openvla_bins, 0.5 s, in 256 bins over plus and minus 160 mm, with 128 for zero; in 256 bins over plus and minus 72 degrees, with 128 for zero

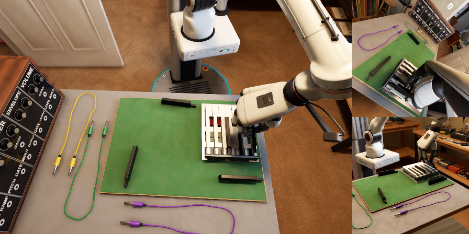R 244 38 636, 25 37 89, -97 5 25, 6, tips 21 52 176, 34 79 178, 9 79 178, -14 60 80, -31 60 73. Camera 1545, -3 -48 -88

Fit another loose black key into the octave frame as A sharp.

122 132 135 127 128 128 0 128 128 128 128 128 128 128 128 128 128 128 128 128 128 128
